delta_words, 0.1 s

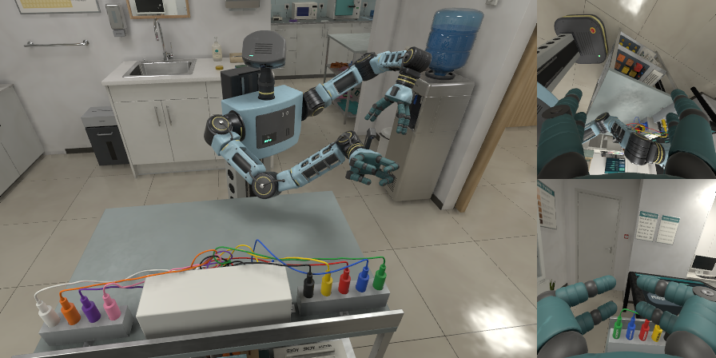R 271 424 605, 9 -10 -99, -98 -16 -8, 22, tips 19 -19 109, 19 19 109, -19 19 109, -19 -19 109. L 409 447 978, -33 91 -23, 57 0 -82, 112, tips 19 66 131, 19 -66 131, -19 -66 131, -19 66 131. Base. Camera 734, 0 57 82, 100 1 0

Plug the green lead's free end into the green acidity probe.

R left 9 up 27 away 12 tipaway 1 ccw 1 tipright 8t500500500i500501500m500500500r500500500 L right 0 tipaway 0 B500500500
